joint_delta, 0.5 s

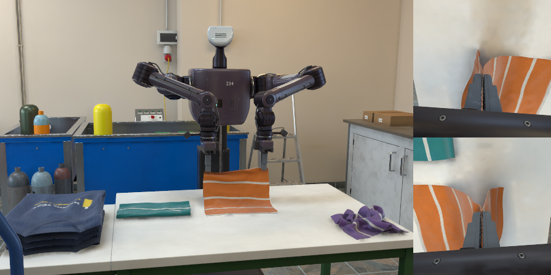R joints 106 31 -117 109 -68 7 76, 442 -117 935, 1 0 -100, -100 1 -1, 2. L joints 103 33 -113 108 -71 6 73, 443 121 936, 0 0 -100, 100 -1 0, 2. Torso joints 755. Base. Camera 2183 -396 1349, -98 15 -16, 15 99 0

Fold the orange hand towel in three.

R615513515549464601530498 L646498474547496620538498 T501 B500500500
